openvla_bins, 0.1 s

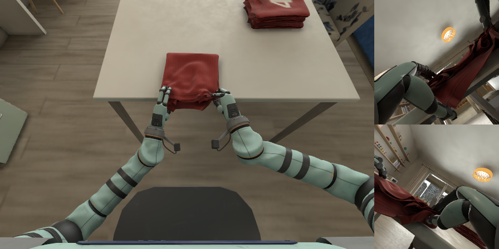R 91 -93 562, -34 -42 84, -6 -89 -46, 0, tips 13 30 105, 18 43 106, 3 42 106. L -64 -87 591, 24 -64 73, 0 75 66, 71, tips 12 2 105, 18 -81 105, 4 -81 105. Base. Head 0 54. Camera 499, 0 -41 -91

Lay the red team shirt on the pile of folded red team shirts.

128 128 128 128 128 128 0 128 128 128 128 128 128 128 128 128 127 128 126 128 128 128 226 128 128 128 128 128 128 128 128 128 128 128 128 128 128
